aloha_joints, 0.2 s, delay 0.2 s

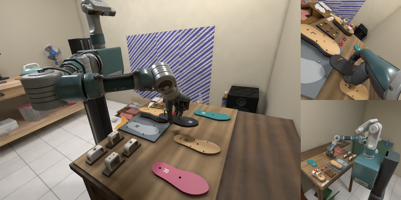R joints 89 56 -90 95 116 -62 -51, 534 -145 84, 3 0 -100, 13 99 1, 49, tips 15 11 124, 23 74 125, 6 76 125, -10 40 58, -22 40 53. Torso joints 631. Base. Camera 699 -644 390, -44 81 -39, 89 45 -9
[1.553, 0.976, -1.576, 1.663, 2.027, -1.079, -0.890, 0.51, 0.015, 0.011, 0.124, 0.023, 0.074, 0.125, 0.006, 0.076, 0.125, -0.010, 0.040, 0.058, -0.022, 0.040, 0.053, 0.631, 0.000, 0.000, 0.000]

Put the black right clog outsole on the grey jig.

[1.530, 1.283, -1.585, 2.072, 1.952, -1.011, -0.794, 0.35, 0.016, 0.029, 0.122, 0.023, 0.065, 0.124, 0.006, 0.067, 0.123, -0.010, 0.041, 0.057, -0.021, 0.041, 0.051, 0.633, 0.000, 0.000, 0.000]
